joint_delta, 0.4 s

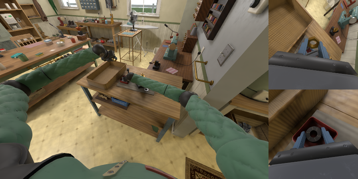R joints 61 10 -80 75 30 -45 -137, 940 225 833, 63 43 -64, 57 -82 0, 55. L joints 64 57 -62 108 -129 58 68, 901 307 1089, 73 -20 -65, 10 -91 39, 35. Torso joints 725. Base. Camera 146 16 1486, 69 9 -71, 13 -99 0

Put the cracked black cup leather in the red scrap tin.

R500500500500501500499515 L500500500500500500500465 B500500500
